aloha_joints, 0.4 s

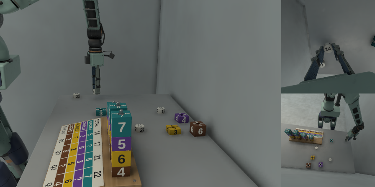R joints -4 54 43 106 -54 43 67, 423 284 858, 1 0 -100, 18 -98 0, 33. Torso joints 415. Base. Camera 308 -993 1197, 25 93 -27, 97 -25 4
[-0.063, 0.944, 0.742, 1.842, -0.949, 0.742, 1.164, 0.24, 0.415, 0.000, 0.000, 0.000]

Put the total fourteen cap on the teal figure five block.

[0.201, 0.801, 0.824, 2.003, -0.893, 0.744, 1.009, 0.16, 0.415, 0.000, 0.000, 0.000]
